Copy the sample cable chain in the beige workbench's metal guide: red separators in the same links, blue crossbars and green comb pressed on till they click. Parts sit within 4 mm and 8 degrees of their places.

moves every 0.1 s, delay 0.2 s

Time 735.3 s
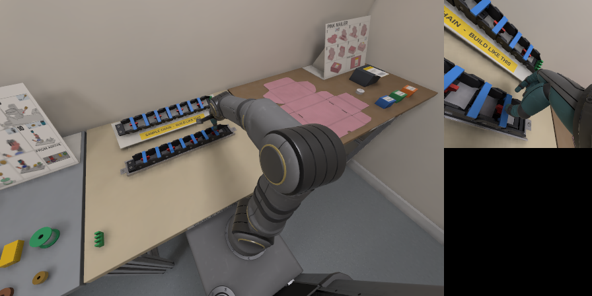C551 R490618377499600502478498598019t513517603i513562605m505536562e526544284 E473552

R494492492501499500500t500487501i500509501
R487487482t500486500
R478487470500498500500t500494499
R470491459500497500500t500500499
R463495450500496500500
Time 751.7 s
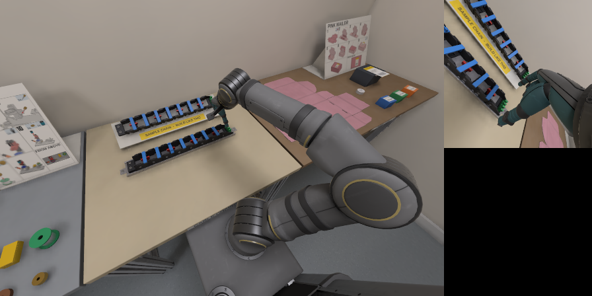C551 R496596363516598511454497589052t513495605i513583605m505537562e553552276 E473552

R429522477510500478500t500499499i500502499m500500501
R429523477510500479500t500502500i500498500
R435523479509500481500t500506500i500493500m500500498
R444521481508500483500t500499500i500501500m501500500
R456517485506500487500m501500500
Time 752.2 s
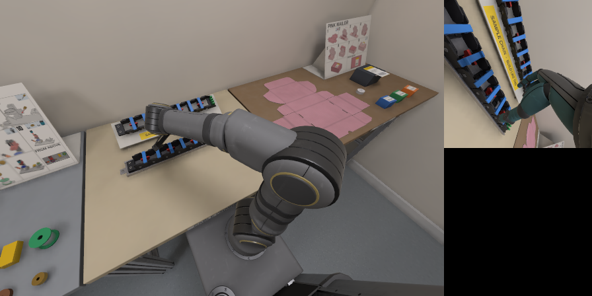C551 R467605355547585525454500589045t513499605i513579606m505536563e524546282 E473552

R468513489505499490500m500500501
R482507494
R492503498
Ri500501500
R500500501500500500500
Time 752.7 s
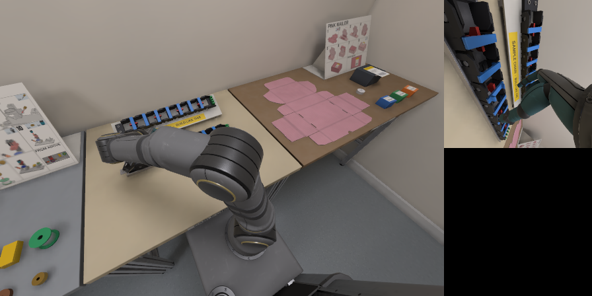C551 R449612349563571532454500589046t513499605i513579606m505536562e502549283 E473552

hold
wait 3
R502499501
hold
hold
R501499502
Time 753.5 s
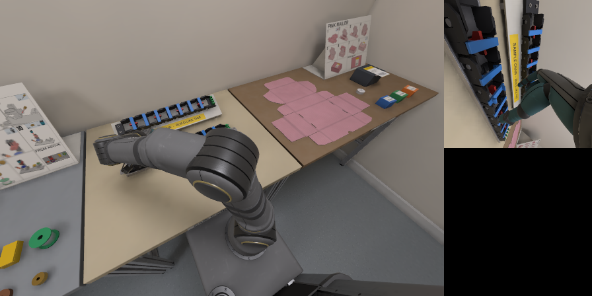C551 R449612349563571532454500589047t513498605i513580606m505536562e501549283 E473552

hold
hold
hold
R500509500
R500517500
R500522500
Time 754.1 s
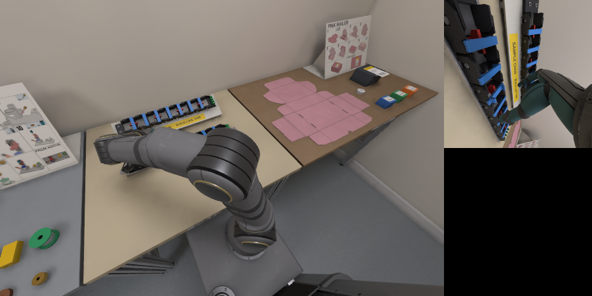C551 R449612349563571532454500589047t513498605i513580606m505536562e501549283 E473552

R500521501t500501500i500498500
R501517501t500503500i500496500
R501512501
R501506501t500503500i500496500
Rt500503500i500496500
